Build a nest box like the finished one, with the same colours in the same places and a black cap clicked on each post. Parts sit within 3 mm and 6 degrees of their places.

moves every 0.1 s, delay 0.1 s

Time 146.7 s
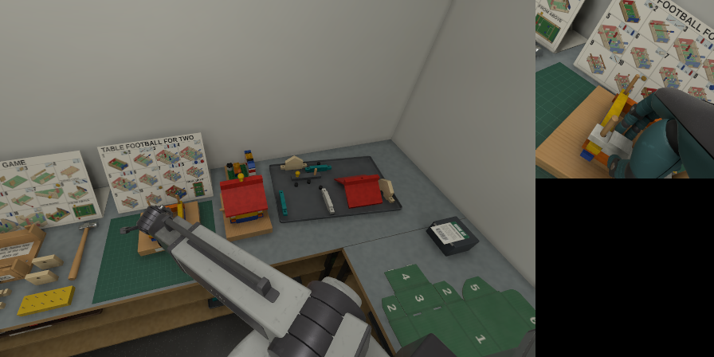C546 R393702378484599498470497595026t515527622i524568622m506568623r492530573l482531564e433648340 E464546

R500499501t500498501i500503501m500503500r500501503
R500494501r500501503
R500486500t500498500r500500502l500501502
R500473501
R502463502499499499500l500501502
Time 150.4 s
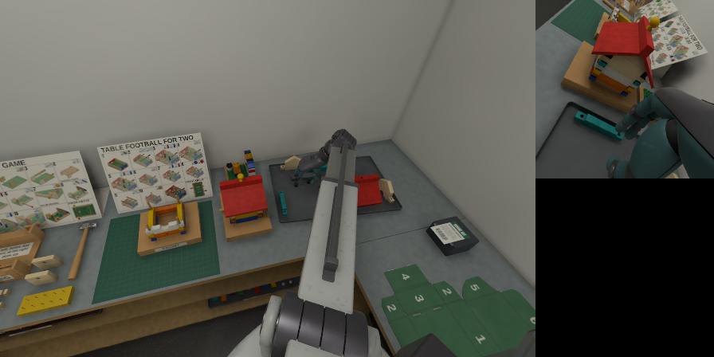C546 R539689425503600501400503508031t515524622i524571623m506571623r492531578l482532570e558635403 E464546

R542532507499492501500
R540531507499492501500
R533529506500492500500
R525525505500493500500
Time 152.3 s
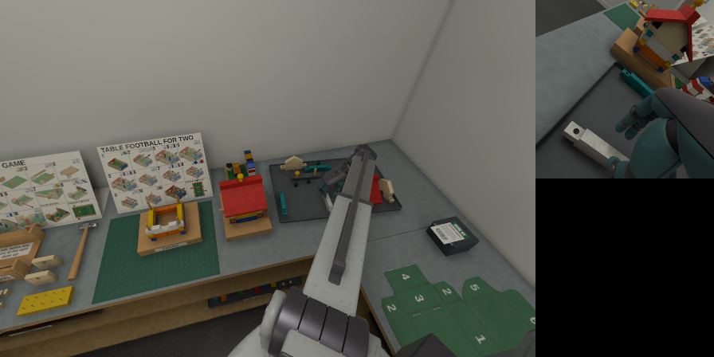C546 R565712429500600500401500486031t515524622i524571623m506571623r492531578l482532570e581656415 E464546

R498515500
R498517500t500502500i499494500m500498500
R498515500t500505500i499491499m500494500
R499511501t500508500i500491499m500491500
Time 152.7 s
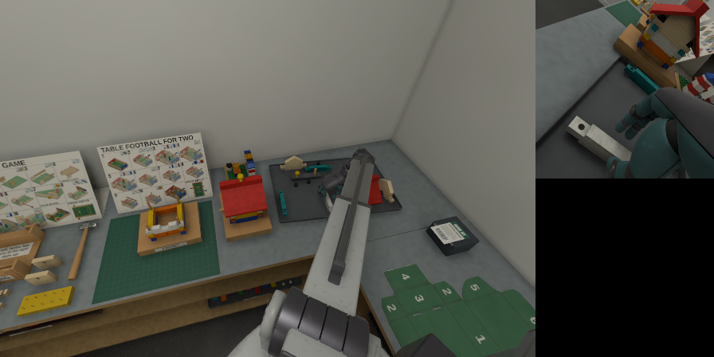C546 R565719429500600500401500486030t515525622i524570623m506570623r492531578l482532570e581662415 E464546

R499505501t500510500i500493499m500495500
Rt500504500m500494500
R499500500t501502499i499500500m500498499
Rt502509496i499495499m500494498r500499497l501500498
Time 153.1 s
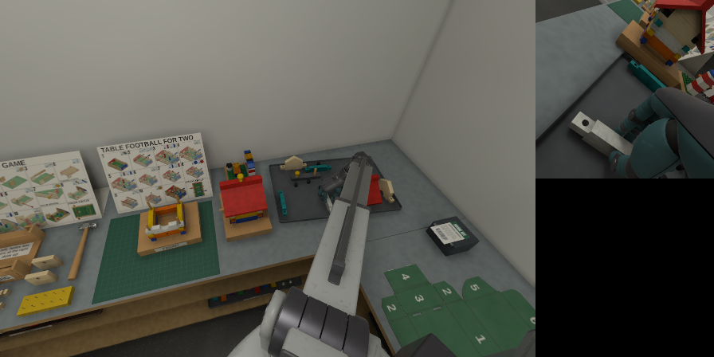C546 R565722429500600500401500486016t515532622i524562623m506563623r492531578l482532570e581664415 E464546

Rt503518493i499492498m499492496r500499496l501499496
Rt502519492i499490497m499491496r500499496l502499496
R499498501t502520493i498489497m499490496r500499496l502499496
R499497501i498489497r500499496l502500496
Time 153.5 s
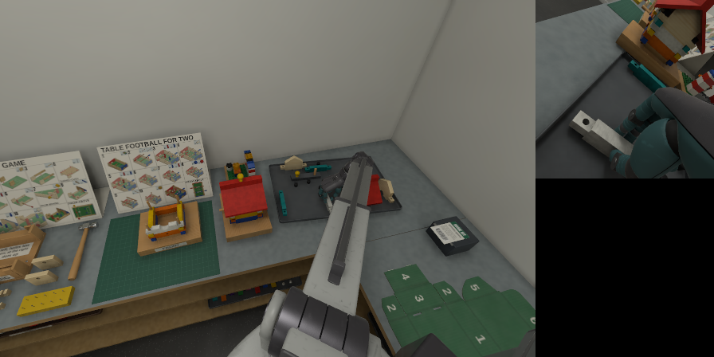C546 R565722429500600500401500486013t515533621i524561623m506561622r492530575l483531567e581664415 E464546

R499495500r500499496l501499496
R499493500r500499496l501499496
R499495500r500499496l500500497
R499498501r500499496
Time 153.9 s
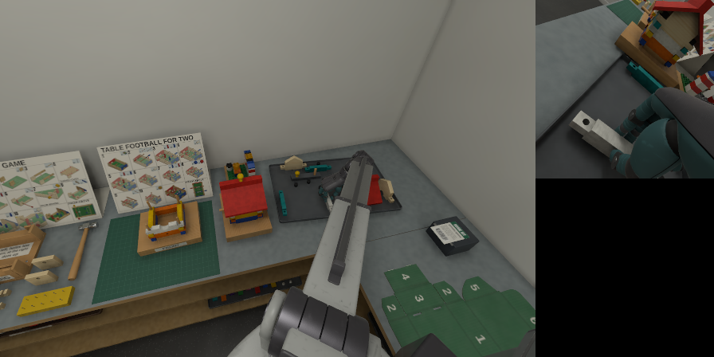C546 R565720429500600500401500486013t515533622i524561623m506561623r492529571l484530562e581663415 E464546

Rt502518493r500499496l500500498
Rr500499496l500501498
R499499500
R498494501
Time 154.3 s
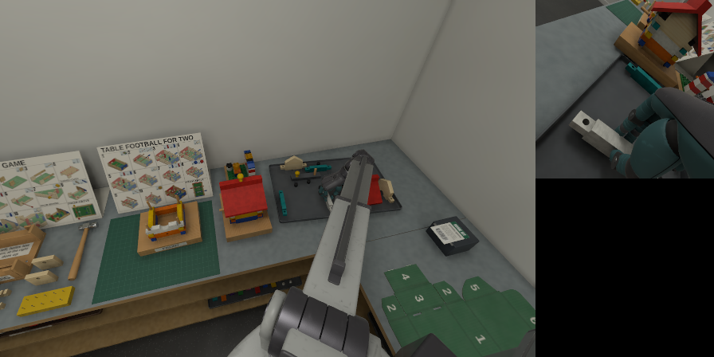C546 R565719429500600500401500486013t515533622i524561623m506561623r492528567l483530558e581662415 E464546

R497486503500501500500r500501498l500500499
R491476507500504500500
R485467511500507500500
R478461514500508501500t501518493r499501498
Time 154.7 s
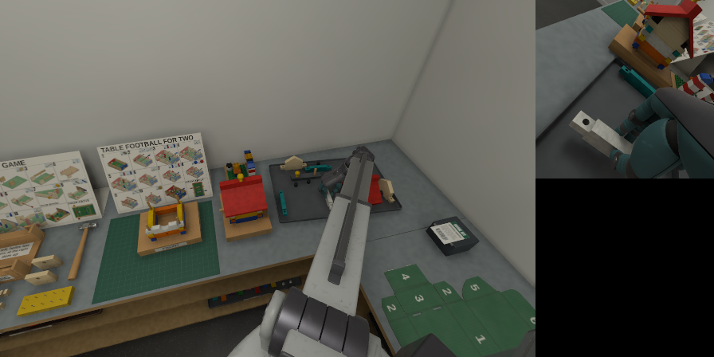C546 R563713431500600500401500489013t515533622i524561623m506561623r492528565l483531557e580657416 E464546

R471459516501509501500
R466460516501510500500
R462463514501510501500
R459466512501511501500
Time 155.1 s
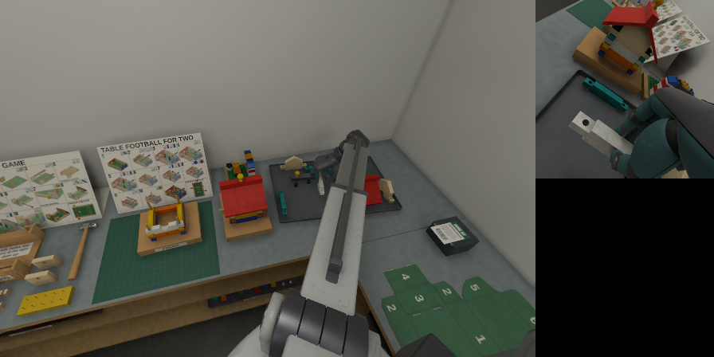C546 R551695437500600501400500503013t514533621i524561623m506561623r492529564l483531556e570642417 E464546

R456470510501511501500
R453474507501511502500
R451477504502511502500
R449481501502512502500
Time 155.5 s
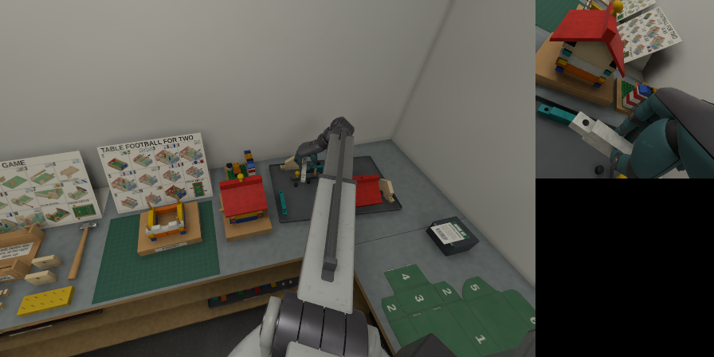C546 R532682441499600502402498519013t514533621i524561623m506561623r492529564l483531556e554630415 E464546

R448484498501512502500
R447487495501511501500
R447490494501511501500
R446493492501511502500
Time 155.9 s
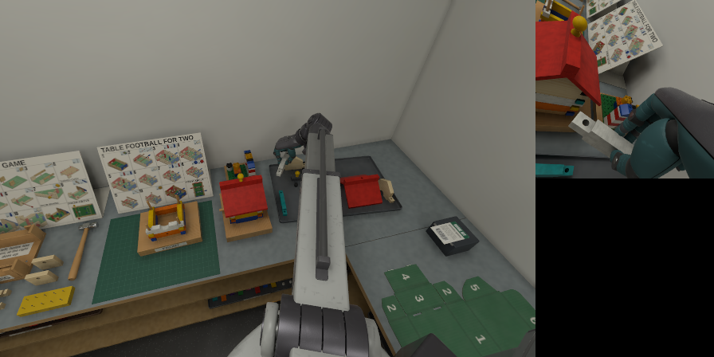C546 R510674441497600504407496536013t514533621i524561623m506561623r492529564l483531556e534624407 E464546

R446496490501511502500
R447498488501511501500
R447500487500511501500
R447501486500511501500
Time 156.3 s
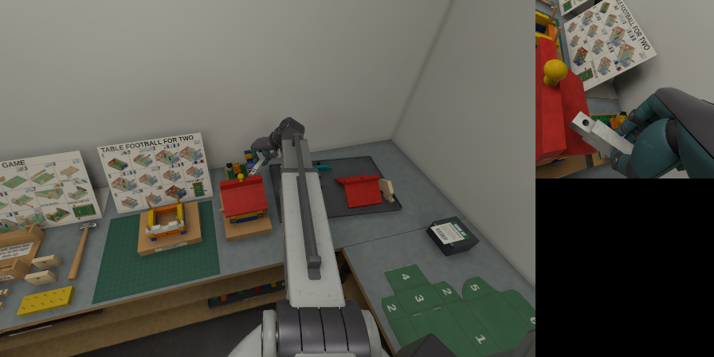C546 R486672436497600506415494552013t514533621i524561623m506561623r492529564l483531556e514623397 E464546

R448502485500511501500
R449504484500511501500
R449505484499510501500
R448506483499510501500
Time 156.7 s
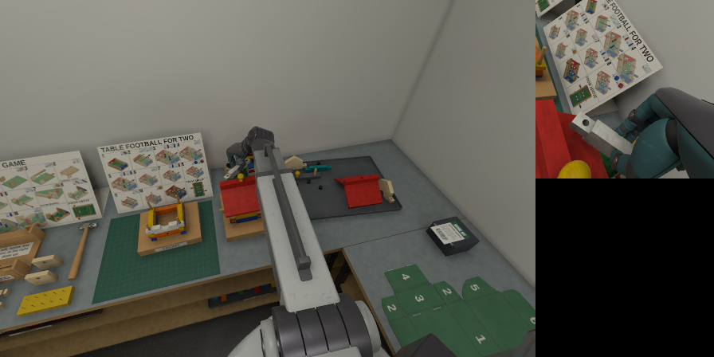C546 R463673429497600506425494566013t514533621i524561623m506561623r492529564l483531556e493624387 E464546

R449507483499511500500
R449507483499511500500
R449507483499511501500
R449507483498511501500
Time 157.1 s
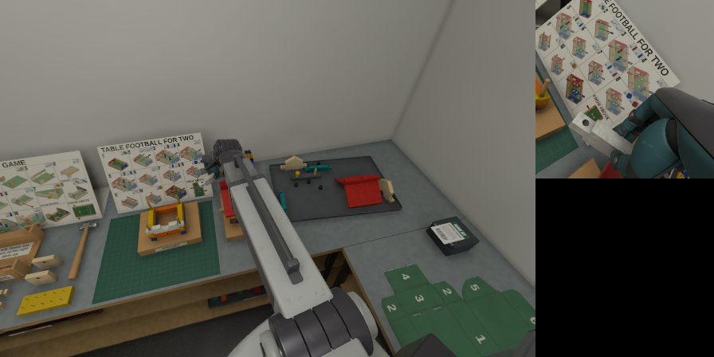C546 R440676421498600505437495577013t514533621i524561623m506561623r492529564l483531556e472626377 E464546

R449507483498511500500
R449507484499511500500
R449507484499511500500
R450508485499512500500
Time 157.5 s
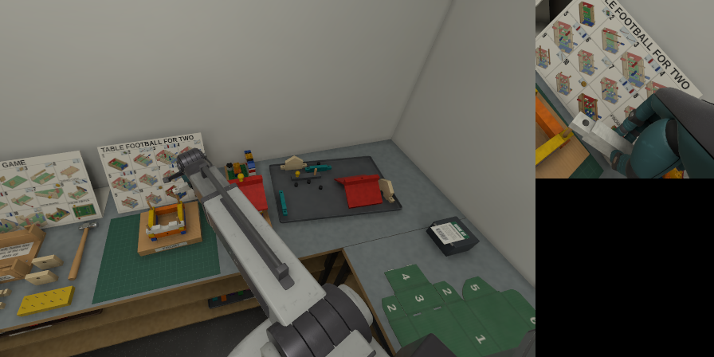C546 R418679413499600503450497587013t514533621i524561623m506561623r492529564l483531556e450628369 E464546

R451508487499512501500
R458508491499511501500
R467508495500510500500
R480509498500506500500
